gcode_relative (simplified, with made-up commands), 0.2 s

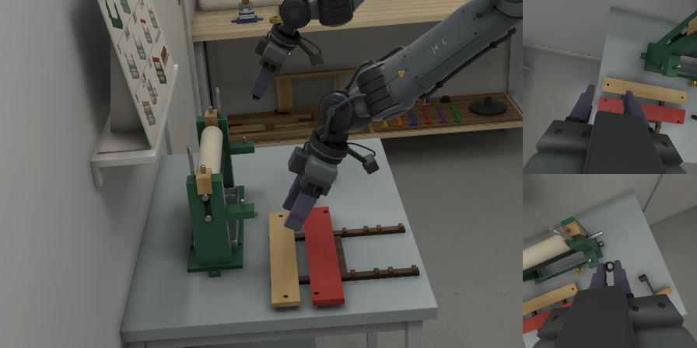R 245 -174 1000, 48 -10 -87, -22 -98 0, 17. L 192 337 956, 47 0 -88, 1 -100 0, 54. Base. Camera 195 1562 1648, 3 -89 -45, -100 1 -9

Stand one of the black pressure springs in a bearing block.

T1 G91 G1 X40.0 Y21.0 Z30.5 A-0.3 B-0.2 C4.8 S0.2
